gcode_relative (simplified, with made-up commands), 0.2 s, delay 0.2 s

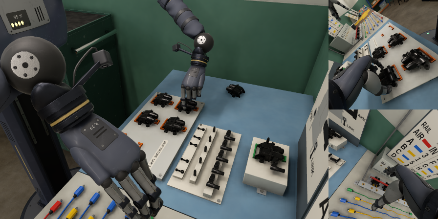R 578 -208 223, 0 0 -100, 100 0 0, 96, tips 15 -12 123, 21 106 124, 4 106 125, -13 107 122, -28 104 102. L 443 326 31, 0 0 -100, -9 100 0, 40, tips 15 -9 125, 15 -84 126, 6 -45 63, -10 -42 56, -22 -42 51. Base. Camera 760 -386 552, -41 70 -59, 87 50 -2

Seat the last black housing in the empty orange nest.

T2 G91 G1 X2.1 Y4.1 Z21.7 A0.0 B0.0 C1.7 S48.7
T2 M100 (thumb) 0.0 2.8 0.0
T2 M100 (index) -0.1 -2.4 0.0
T2 M100 (middle) 0.0 -1.0 2.9
T2 M100 (ring) 0.0 0.2 2.5
T2 M100 (little) 0.4 0.8 1.4
